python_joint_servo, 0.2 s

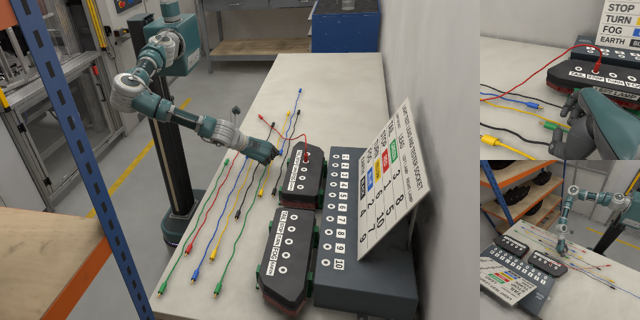R joints 70 86 -98 96 129 -24 -10, 491 -354 39, 0 54 -84, 100 -3 -1, 11, tips 18 29 106, 18 66 108, 7 43 74, -10 40 66, -22 39 59. Torso joints 716. Base. Camera 776 -1452 788, -27 79 -55, 96 27 -10
arm.servo_j([1.220, 1.496, -1.706, 1.678, 2.254, -0.418, -0.176])
arm.gripper.move(0.011)
arm.move_thumb(0.018, 0.029, 0.106)
arm.move_index(0.018, 0.066, 0.108)
arm.move_middle(0.007, 0.043, 0.074)
arm.move_ring(-0.010, 0.040, 0.066)
arm.move_little(-0.022, 0.039, 0.059)
torso.move(0.716)
base.move(0.000, 0.000, 0.000)

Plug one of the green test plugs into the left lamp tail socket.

arm.servo_j([1.185, 1.478, -1.709, 1.657, 2.312, -0.389, -0.252])
arm.move_thumb(0.018, 0.030, 0.106)
arm.move_little(-0.021, 0.039, 0.059)
